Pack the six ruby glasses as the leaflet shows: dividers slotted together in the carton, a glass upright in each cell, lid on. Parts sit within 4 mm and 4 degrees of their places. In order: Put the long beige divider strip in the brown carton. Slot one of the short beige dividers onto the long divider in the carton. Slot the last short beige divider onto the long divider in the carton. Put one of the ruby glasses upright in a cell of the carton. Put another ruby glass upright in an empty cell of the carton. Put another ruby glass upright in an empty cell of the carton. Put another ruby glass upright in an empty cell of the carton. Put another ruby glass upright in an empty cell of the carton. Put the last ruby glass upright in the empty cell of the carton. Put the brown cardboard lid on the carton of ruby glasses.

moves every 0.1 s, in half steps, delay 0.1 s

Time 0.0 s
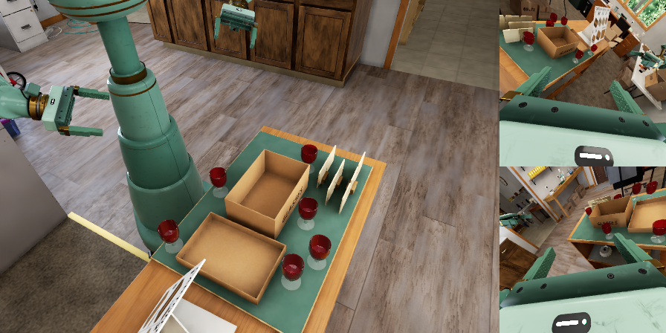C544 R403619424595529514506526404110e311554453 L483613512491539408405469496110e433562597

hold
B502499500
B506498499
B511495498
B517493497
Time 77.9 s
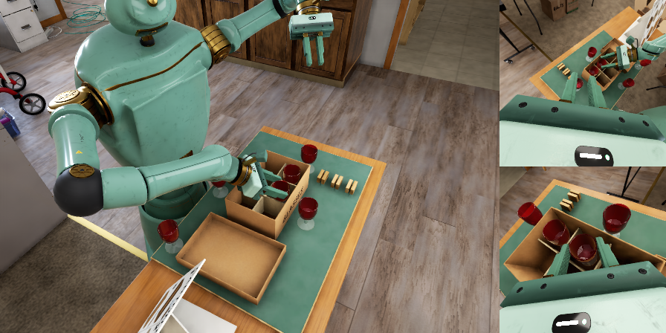C544 R516666399576562518522501402049e420607348 L541606454507565424400500491020e525601560

R500502500500500500504
R500480500e500476502
R500442500e495446505
R506424513498494500500e502432514
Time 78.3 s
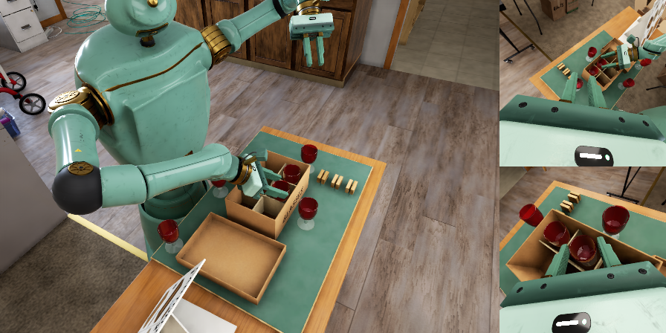C544 R517663398576562518522501402053e421606348 L541606454507565424400500491020e525601560

R517428535500484500500e514430524
R530454553500474502513
R540486567500466502500
R543506573498462502500e563476550
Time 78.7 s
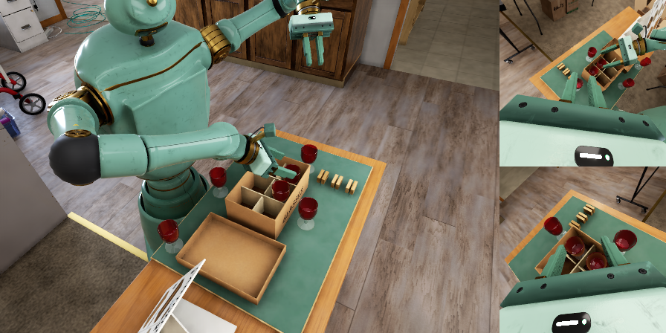C544 R521651407572563528535501406066e424591353 L541606454507565424400500491020e525601560

R543512575498462500500e562510542
R543514575500464500500e555554525
R541516575500462500500e554582520
R536516570500464500500e551584526
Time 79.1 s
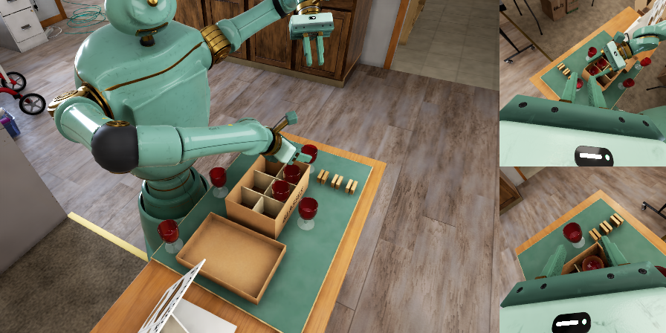C544 R531654423562564546560500420066e437594361 L541606454507565424400500491020e525601560

R529514559502470500500
R518508541502480500500
R507502519
hold
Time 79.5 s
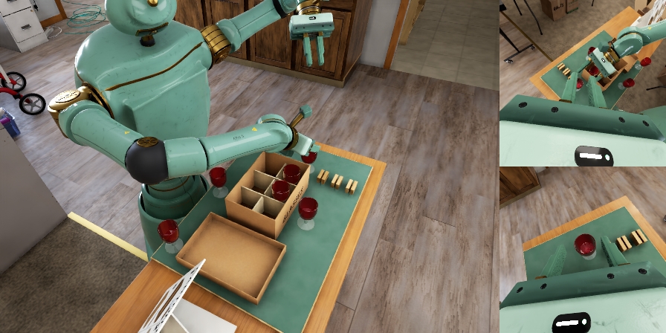C544 R537656434551564557574501433066e447608367 L541606454507565424400500491020e525601560

hold
hold
R509522509498500498500
R517544519
R515550519
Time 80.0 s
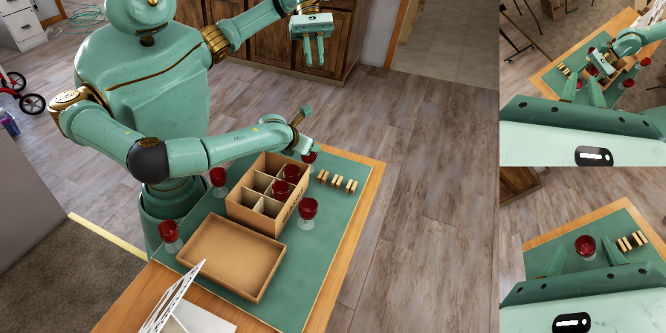C544 R538658435552564557574500433066e448610368 L541606454507565424400500491020e525601560

R509542509
R502524502
hold
hold
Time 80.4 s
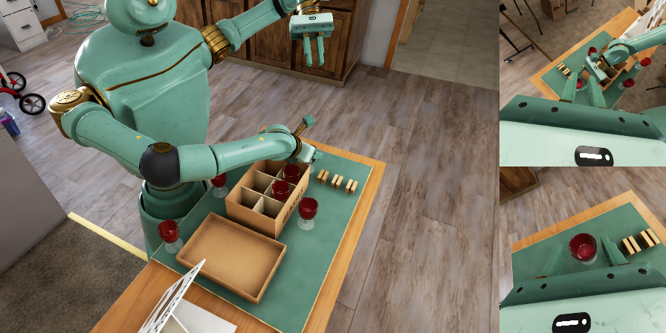C544 R541667437552564557574500433066e450616372 L541606454507565424400500491020e525601560

R500500502498500500475
hold
R498498500500500500500
R498498500
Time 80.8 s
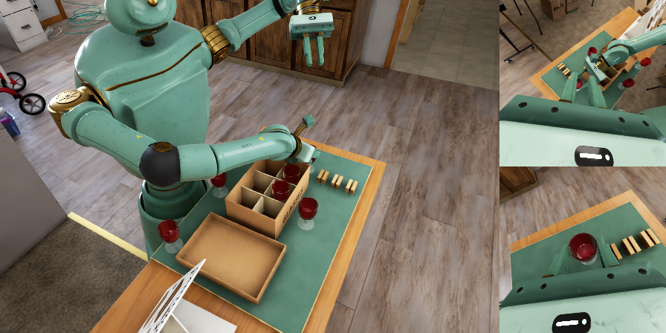C544 R541667437552564556574499433049e451615372 L541606454507565424400500491020e525601560

R498494500
R500474502
R498448500
R495424495500494500500
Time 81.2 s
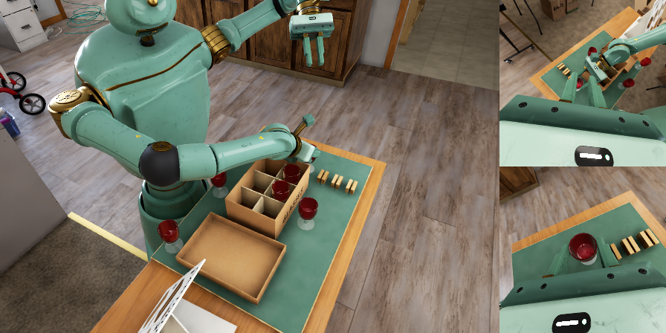C544 R541665437552564557574500433049e450614371 L541606454507565424400500491020e525601560

R489408490500486500500
R480416485500476500500
R472432482500466500500
R469452477502462500500
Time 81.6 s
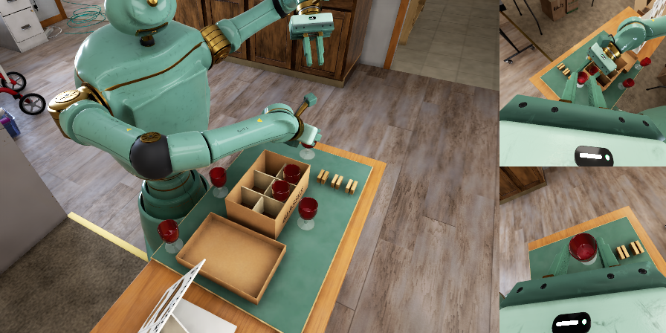C544 R538648435546564561580499440049e448607369 L541606454507565424400500491020e525601560

R469466477502462500500
R469478477502462500500
R469484477500462500500
R467488477500462500500
